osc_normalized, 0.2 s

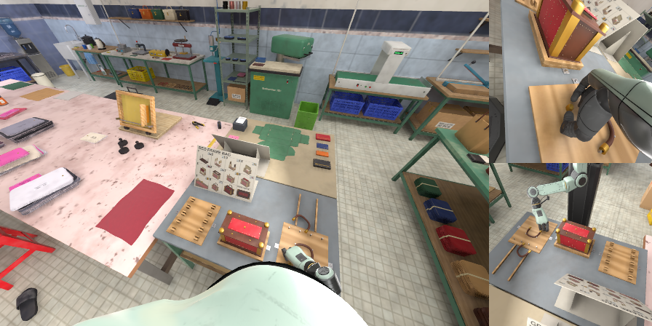R 383 -96 2, 0 0 -100, 66 75 0, 14, tips 22 33 129, 23 80 131, 8 52 89, -13 48 80. Base. Head 23 46. Camera 104 31 940, 64 27 -72, 39 -92 0

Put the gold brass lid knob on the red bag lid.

[0.000, 0.000, -0.016, 0.000, 0.000, 0.000, 0.75, 0.000, 0.000, 0.000, 0.000, 0.000, 0.000, 0.000, 0.000, 0.000, 0.000, 0.000, 0.000, 0.000, 0.000, 0.000, 0.000, 0.000]
